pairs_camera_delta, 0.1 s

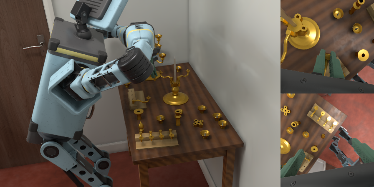R 12 -85 1491, 8 86 50, -59 45 -67, 110. L 80 -104 1902, 37 91 19, -65 40 -64, 11. Base. Camera 1055, -8 -86 -50

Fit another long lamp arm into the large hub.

R: position x=+0 y=+0 z=+0 | L: position x=+23 y=-4 z=-2 rotation rx=-1.4 ry=-15.6 rz=-8.9 grip=-11 | base forward=+0 left=+0 turn_left=+0.0
